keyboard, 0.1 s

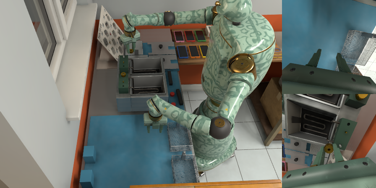R -72 982 1231, 0 100 0, -86 0 -51, 27. L 60 1093 717, 0 100 0, 100 0 2, 50. Base. Camera 1226, -1 75 66, 100 1 0

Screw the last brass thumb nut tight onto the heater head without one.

R> x27 B 1 -2 0.6
